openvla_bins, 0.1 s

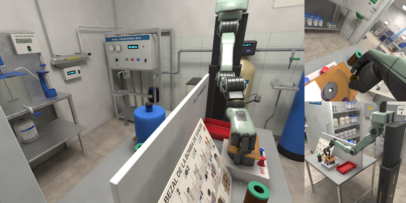R 359 191 608, 5 92 39, -16 39 -91, 24, tips 17 29 150, 31 72 150, 8 72 149, -13 51 68. Base. Camera 576, -5 -92 -38

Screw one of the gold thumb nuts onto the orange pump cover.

131 128 126 128 128 129 50 128 126 127 128 131 128 128 131 128 128 128 128 128 128 128
